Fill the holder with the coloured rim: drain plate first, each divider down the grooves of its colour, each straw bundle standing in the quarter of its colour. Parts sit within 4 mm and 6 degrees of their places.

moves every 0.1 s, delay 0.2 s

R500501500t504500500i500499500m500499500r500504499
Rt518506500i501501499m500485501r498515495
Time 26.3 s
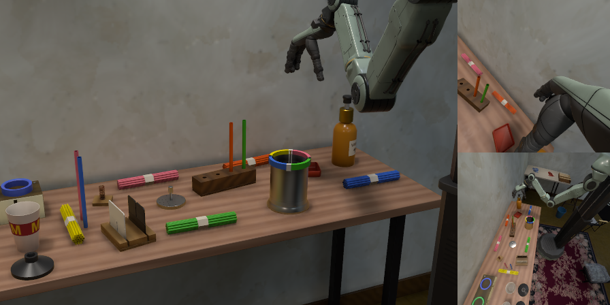C521 R561609722500600500439500579115t519487648i527625649m505626650r484626645e594602632

Rt518518503i501485504r497514495
Rt512534504m498488502r497514494
Rt503533502i500485503m499485499r497514493
Rt501528500i500496501m500485499r498514492
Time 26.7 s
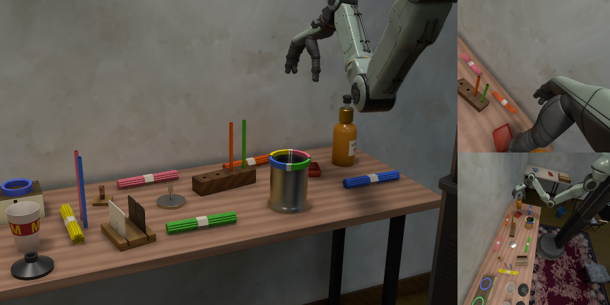C521 R561609722500600500439500579097t536499650i528618651m505612651r481640641e594602632

Rt501518498i500499500m502485498r498513491
Rt501511498i500497500m502486497r499513490
Ri500499500m501486497r499512490
Ri500497500m500486496r499511491
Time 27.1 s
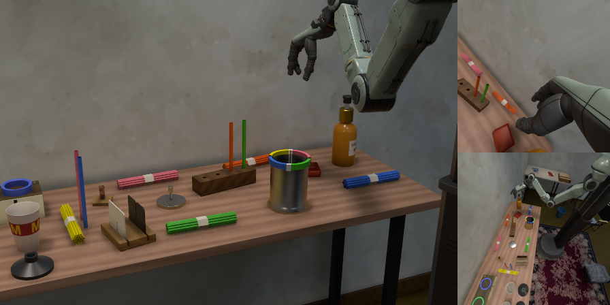C521 R561609722500600500439500579047t538534650i528608653m506592649r479659629e594602632

Ri500497500m500487495r499508493
Rm500487495r500506494
Ri500497500m500487494
Ri500496500m500488494r500502498
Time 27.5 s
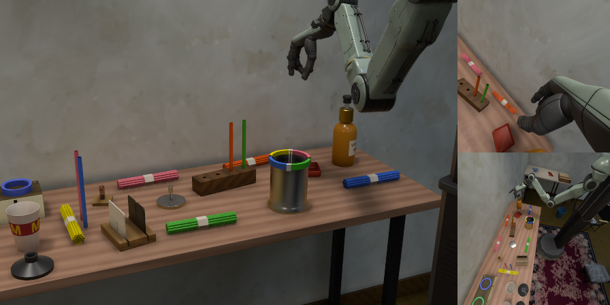C521 R561609722500600500439500579035t538536649i528604653m506577644r478671620e594602632

Rm501488493
Ri499497499m501489492
R500502500i499497500m500489492
Ri500497499m500490491
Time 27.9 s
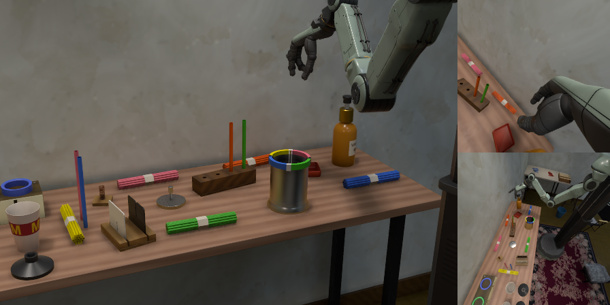C521 R561609722500600500439500579025t538537649i528600653m507561636r478674617e594602632

Ri500496499m500491491
Rm500491491
Ri500496499m500492490
R498501499i500495499m500492490
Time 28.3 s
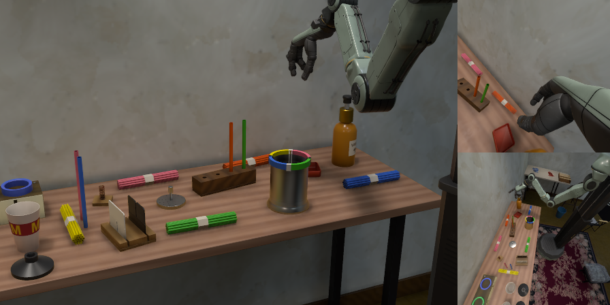C521 R561609722500600500439500579016t538537649i527595652m507548624r478674617e594602632

R493504495m500493490
R486507490500499499500i500496499m500494490
R477511484500498499500m500494489
R468514479501497498500m500496490
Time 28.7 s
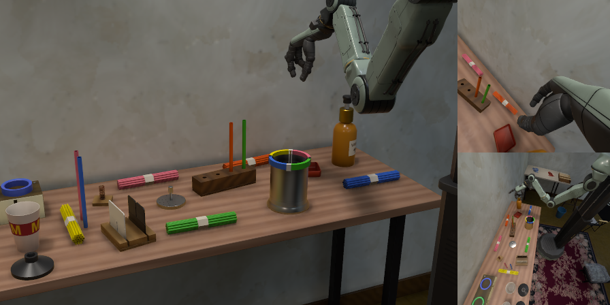C521 R558610720501600500439500579007t538537649i527590651m507537610r478674617e592603630

R463517476501496497500m500498493
R460519474500496497500m500500495
R459521475501496498500m500501496
R460523477501496498500m500501496
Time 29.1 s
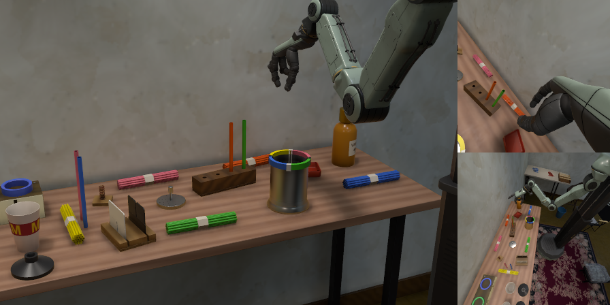C521 R544616712504600501435502576005t538537649i527588650m507533600r478674617e587607624

R461524479500497498500m500502496
R460525481500498499500m500502496
R460526482m500502496
R461528482500499500500m500502496
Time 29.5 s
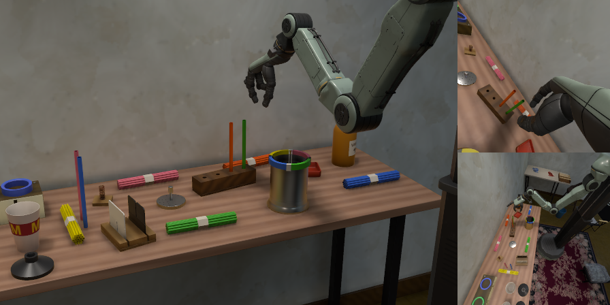C521 R526626702507600502432504573006t538537649i527588650m507535595r478674617e581610616

R461528483m500502496
R460527484501499500500m500502496
R461527484501498500500m500502497
R461527483m500502497
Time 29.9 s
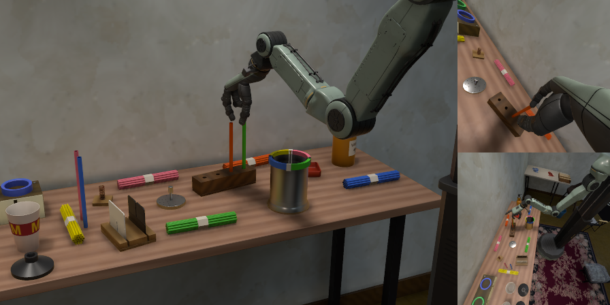C521 R508638694508600502431505572007t538537649i527588650m507538589r478674617e575611610

R460527483500499500500m500502497
R460527484m500502497
R461528484501499500500m500503497
R461528484501499500500m500503497
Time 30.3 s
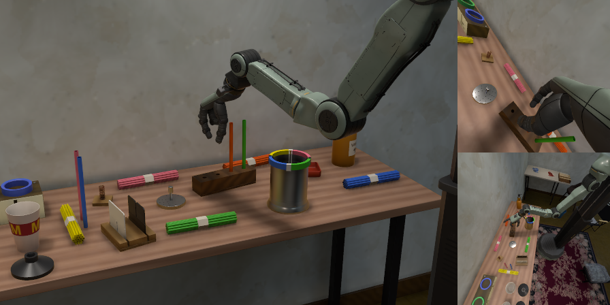C521 R490650687510600502429505570009t538537649i527588650m507541585r478674617e568610607

R461528484500499500500m500503497
R462528484500499500500m500503497
R464528485501499500500m500503497
R467526487501499500500m500503497
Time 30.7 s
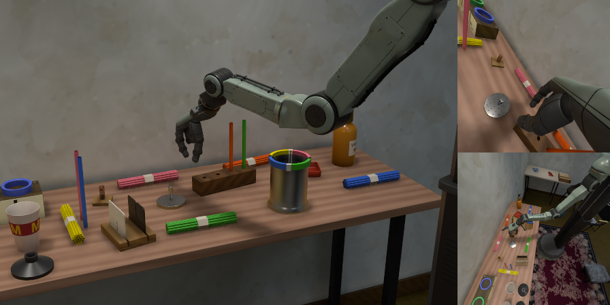C521 R473663680511599502428506569010t538537649i527588650m507544581r478673617e559607606

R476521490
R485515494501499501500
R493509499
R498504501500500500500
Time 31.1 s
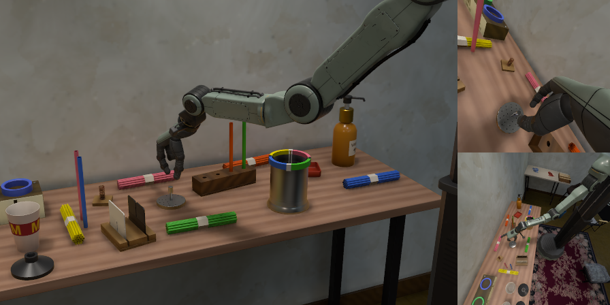C521 R460674674512599504427506568012t538537649i527588650m507548578r478673617e548599607

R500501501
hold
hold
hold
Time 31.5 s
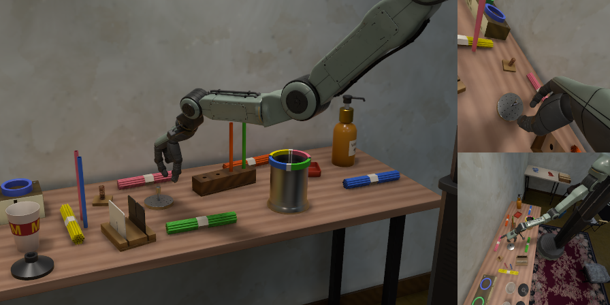C521 R459674674512599504427507568012t538537649i527588650m507548578r478673617e547598607

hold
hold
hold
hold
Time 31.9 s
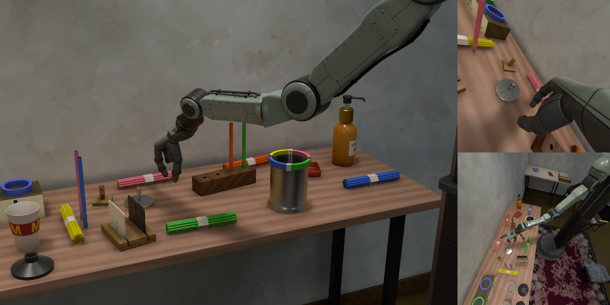C521 R459674674512599504427506568012t538537649i527588650m507548578r478673617e547598607

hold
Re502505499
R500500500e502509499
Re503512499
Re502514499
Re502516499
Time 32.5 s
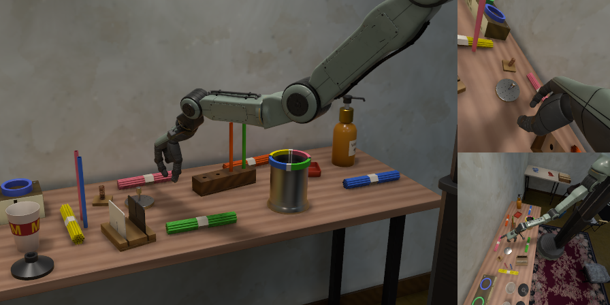C521 R459674674512599504427506568012t538537649i527588650m507548578r478673617e547600607

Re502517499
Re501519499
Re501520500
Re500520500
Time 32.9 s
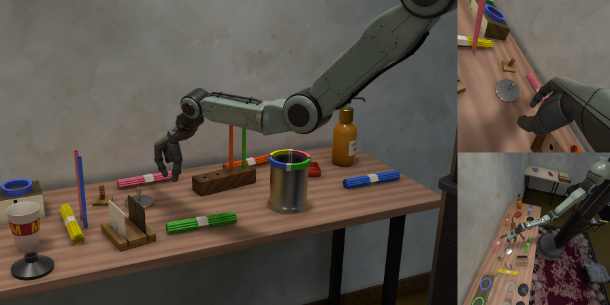C521 R459674674512599504427506568012t538537649i527588650m507548578r478673617e548609606

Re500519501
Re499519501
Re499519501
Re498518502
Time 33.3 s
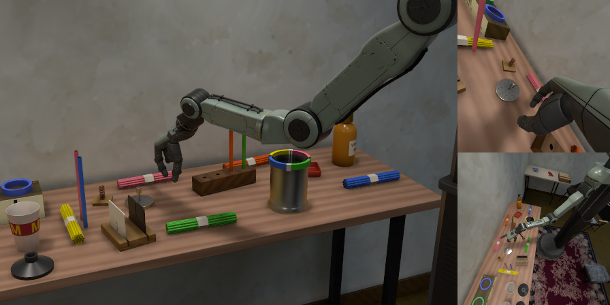C521 R459674674512599504427506568012t538536649i527588650m507548578r478673617e548618606

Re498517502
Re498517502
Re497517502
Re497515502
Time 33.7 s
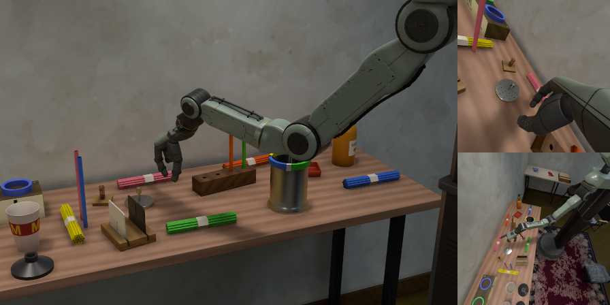C521 R459674674512599504427506568012t538536649i527588650m507548578r478673617e548627606

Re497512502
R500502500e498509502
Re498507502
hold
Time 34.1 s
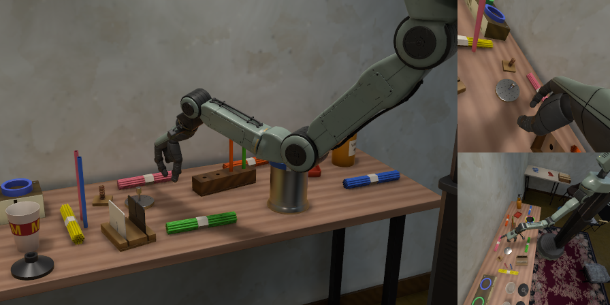C521 R459674674512599504427506568012t538536649i527588650m507548578r478673617e547632607

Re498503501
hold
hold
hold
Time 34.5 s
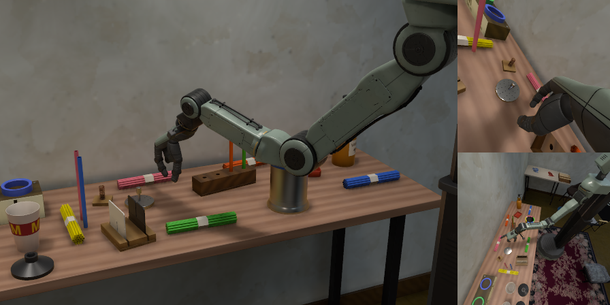C521 R459674674512599504427506568012t538536649i527588650m507548578r478673617e547635607

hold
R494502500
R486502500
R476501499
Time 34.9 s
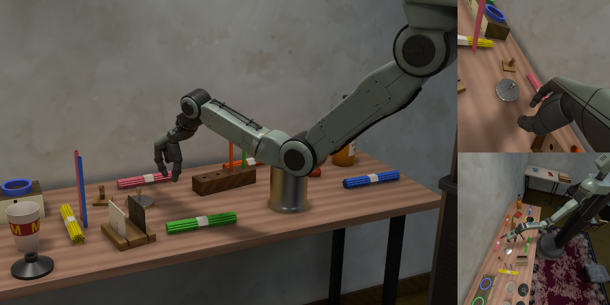C521 R459674674512599504427506568012t538536649i527588650m507548578r478673617e547635607

R469501498
R465501497
R464501497500499501500
R471500498
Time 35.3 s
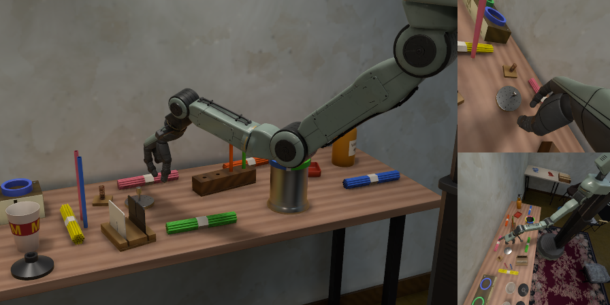C521 R450674674513599503427507568012t538537649i527588650m507548578r478673617e539628609

R480500498
R490500499
R497501500
hold
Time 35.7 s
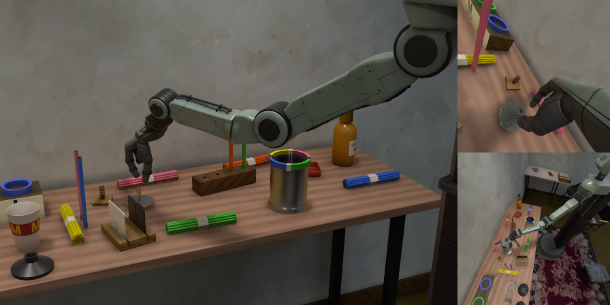C521 R437674673512599503427507567012t538536649i527588650m507548578r478673617e530616611

hold
hold
hold
hold
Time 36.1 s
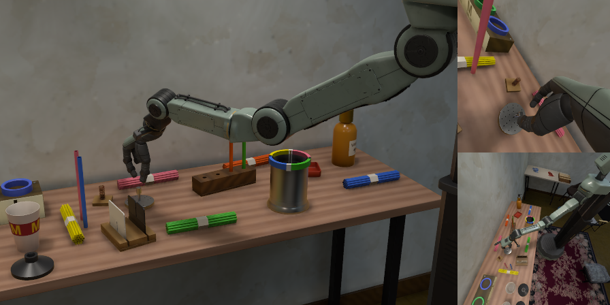C521 R436674673512599503427506568012t538536649i527588650m507548578r478673617e529615611

hold
hold
R499501500
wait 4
R499507501t500501500
R498514501501501500500
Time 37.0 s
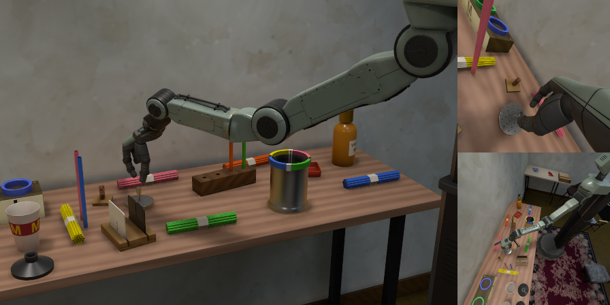C521 R436674673512599504426506568012t538536649i527588650m507548578r478673617e529615611

R498518501
R499520500
R499517500
R499512500
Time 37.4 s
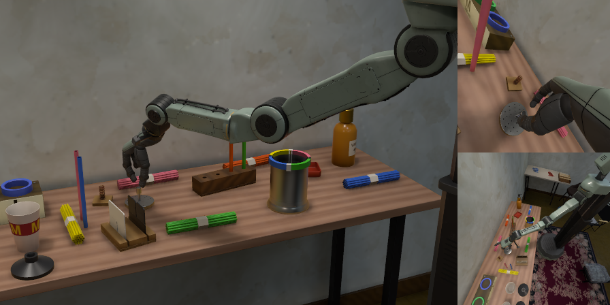C521 R435680673512599504427506568011t538537649i527588650m507548578r478673617e528613611

R499506500
R500503500
hold
hold
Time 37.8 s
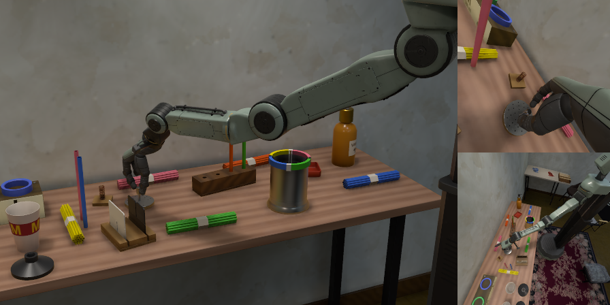C521 R435684673512599504427506568011t538537649i527588650m507548578r478673617e527612612

Rt499511498i500495500
Ri501497500
Ri502493499
Rt500505499i501493498
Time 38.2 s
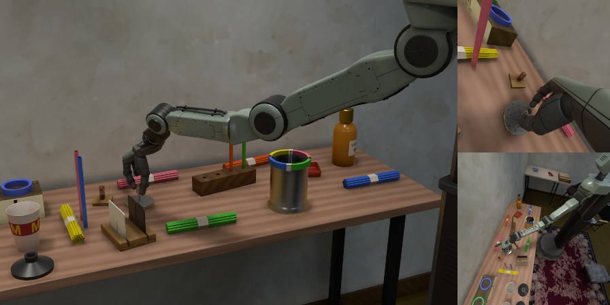C521 R435684673512599504427506568009t538539649i527587650m507548578r478673617e527612611

Rt500502500i500493499
Ri500493498
Rt501502499i500493498
Rt501501499
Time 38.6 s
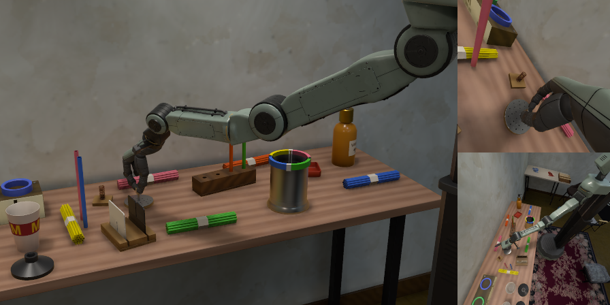C521 R435684673512599504427506568000t538548647i529579649m507548578r478673617e527612611

hold
Rt501502499
Rt501504498
Rt501506498
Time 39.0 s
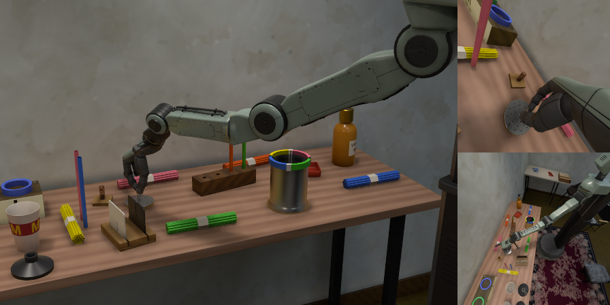C521 R435684673512599504427506568000t539547647i529576648m507548578r478673617e527612611

R500500500
R500497500
R499493500
R499492501
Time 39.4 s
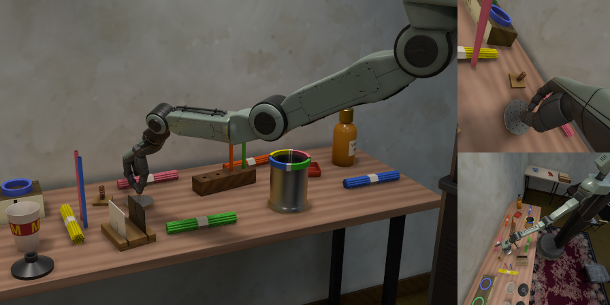C521 R435684673512599504427506568000t540548647i529576648m507548578r478673617e528613611

R500493500
R500496500
hold
hold
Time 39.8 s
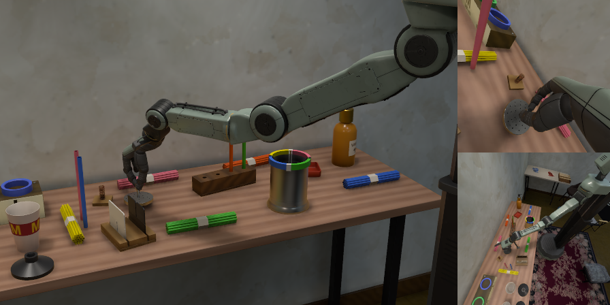C521 R435681673512599504427506568000t540548647i529576648m507548578r478673617e528613611

hold
R500498500
R500492500e500491500
R500484500e500481500
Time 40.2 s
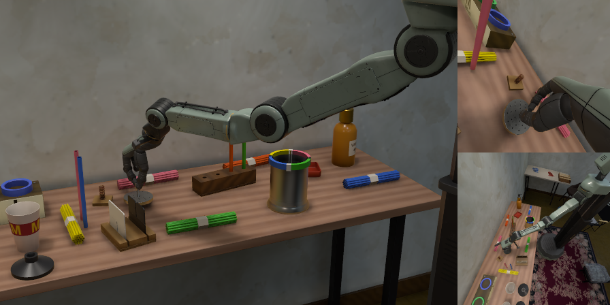C521 R435680673512599504427506568000t540548647i529576648m507548578r478673617e528613611

R499478500e500477500
R500476500e500480500
R500477500e501481500
R500479501e500480500
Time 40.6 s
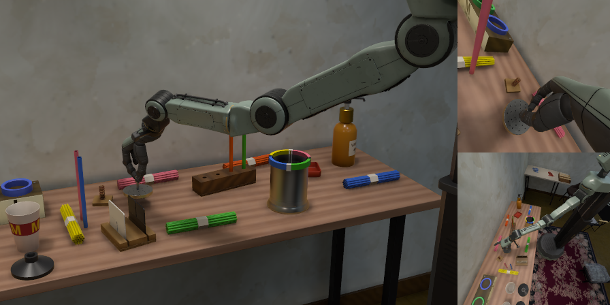C521 R435673673512599504427506568000t540548647i529576648m507548578r478673617e528607611

R500484500e500480500
R500490500e499481500
hold
hold
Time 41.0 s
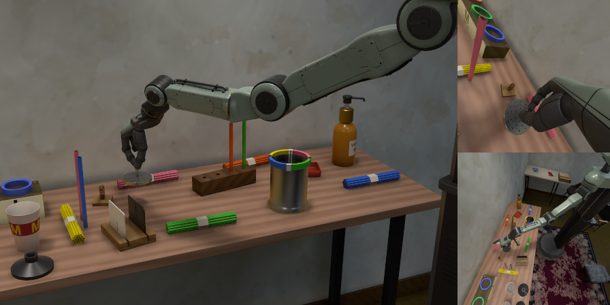C521 R435664673512599504427506568000t540548647i529576648m507548578r478673617e528598611

hold
hold
hold
R505496500
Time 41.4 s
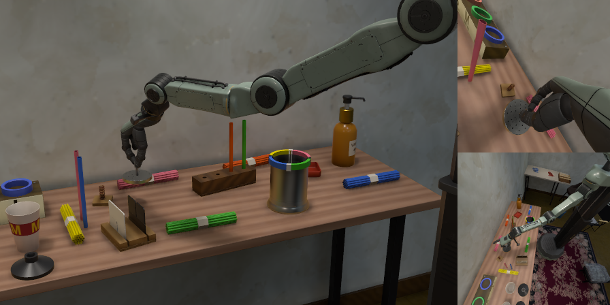C521 R435663673512599504427506568000t540548647i529576648m507548578r478673617e528596611

R511493500
R519489501
R525485502
R528483501
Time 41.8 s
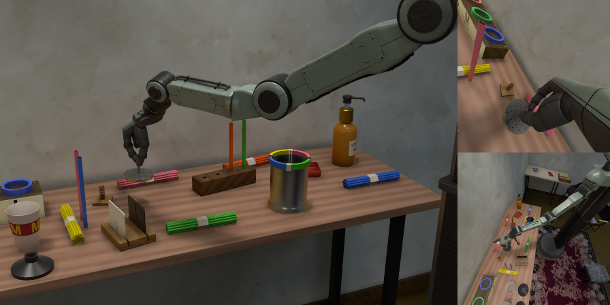C521 R437661673512599504427505568000t540548647i529576648m507548578r478673617e531600610

R531481500499499500500
R534478501
R538476502
R542473502
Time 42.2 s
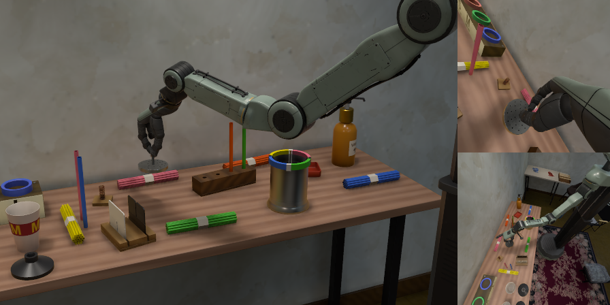C521 R449653673511599505427505568000t540548647i529576648m507548578r478673617e540611608

R545473502
R546474501
R547476501499499499500
R548478501
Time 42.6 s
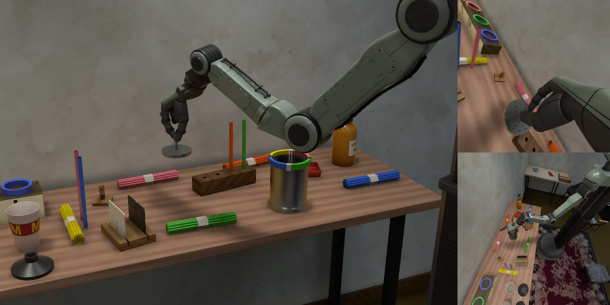C521 R468641674510599505426504568000t540548647i529576648m507548578r478673617e550620608

R550482501
R551486500499500499500
R552490500
R552494500
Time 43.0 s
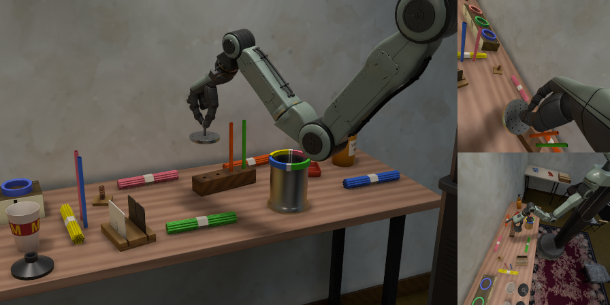C521 R492630673510599504426504567000t540548647i529576648m507548578r478673617e563627608

R553499499499500499500
R553504499
R553509499
R552513498499500499500
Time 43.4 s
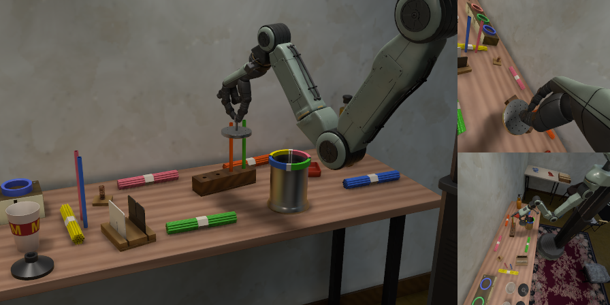C521 R512628672509599504426504567000t540548647i529576648m507548578r478673617e572631607

R550516498
R547518498
R538519499499500500500
R526517499
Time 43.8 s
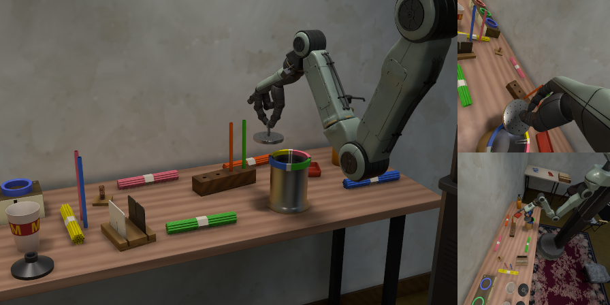C521 R538634671509599504425504566000t540548647i529576648m507548578r478673617e588638599

R514513499
R504506500500500499500
hold
hold
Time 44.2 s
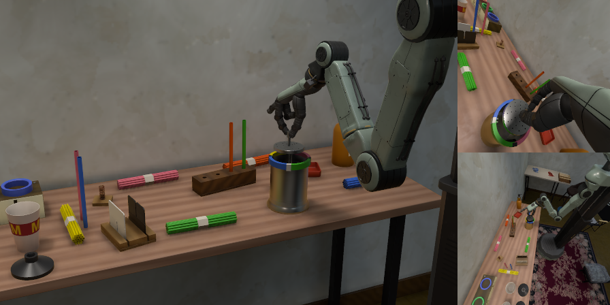C521 R548639670509600503425505566000t540548647i529576648m507548578r478673617e593640594

R500501500
hold
hold
R500508501500500499500
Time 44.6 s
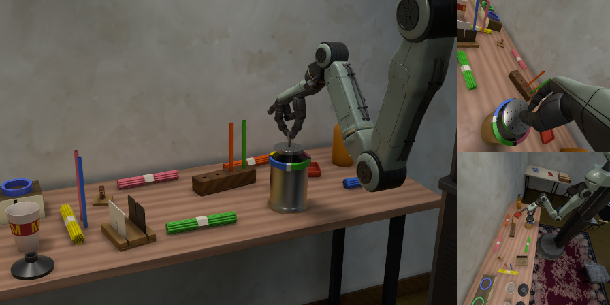C521 R548640670510599503425505566000t540548647i529576648m507548578r478673617e593640594

R501516501
R501521500499500499500
R501523500
R500527500
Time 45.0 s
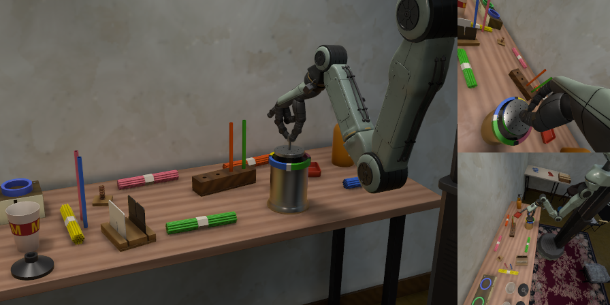C521 R548644671511599503425506566000t540548647i529576648m507548578r478673617e594641591

R500530500
R500533500
R500533500
R500532499
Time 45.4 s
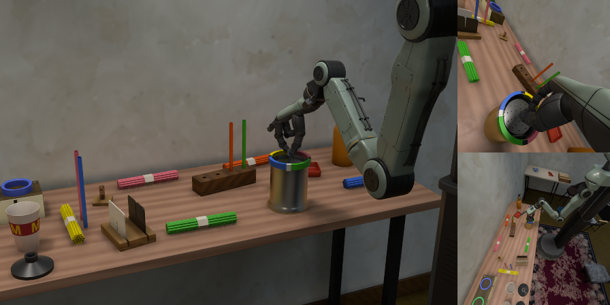C521 R548657671511599502425507566000t540548647i529576648m507548578r478673617e597643585

R500530498
R500526499
R500523499
R500518499
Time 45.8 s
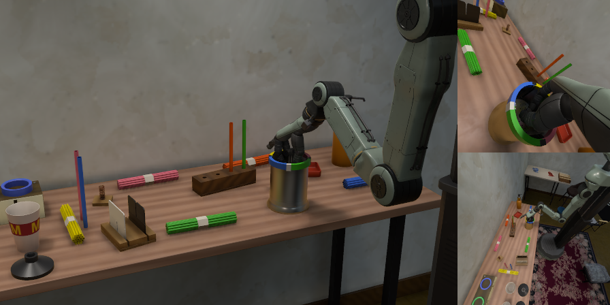C521 R548669670511599502425507566000t540548647i529576648m507548578r478673617e599643580

R500514500
R500511500
R500509500
R500506500
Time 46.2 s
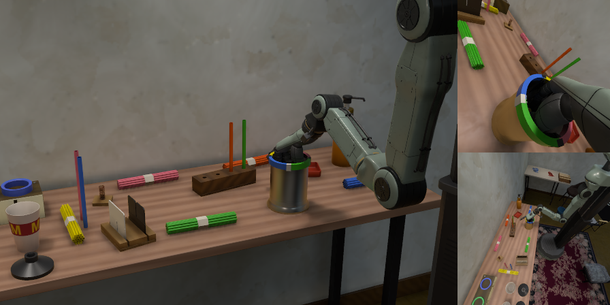C521 R548677670511599502425507566000t540548647i529576648m507548578r478673617e600644577

Rt500502500r500500499
Rt501503499m501501499r500501498
Rt501505498
Rm501501499r500501500
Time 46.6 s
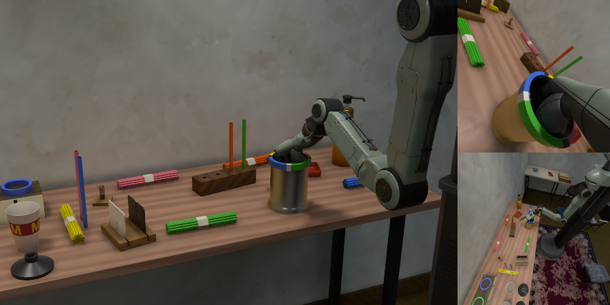C521 R548679670511599503425506566000t541548647i529576648m507548577r477673616e600644576

Rt501502500i500503500r500498503
R500502501t501499501m500500501
Rt501497501i499503499m499499502
Rt501494502i499503500m499499503r500499501
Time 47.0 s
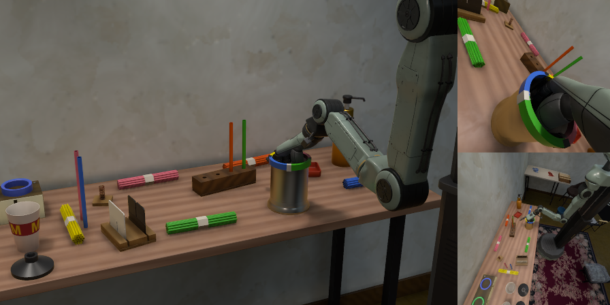C521 R548679670511599503425506566000t543549647i529578648m508549576r477674616e600644575

Rt501496500i499503499m499499502
Rt500499500i501503499m499500501r500500499
Ri502503499m500501499r501501498
Rt500502500i502505501m501501498r501503497
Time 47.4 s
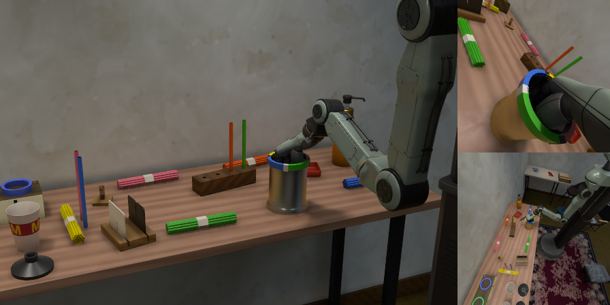C521 R549679670511599503425506566001t544544648i528580648m507548579r477672618e600644575

Ri503507502m502501498r501502499
Rm502501498r500499501
Ri501506501m501500498r500498503
Rt500499500i499504501r499500500
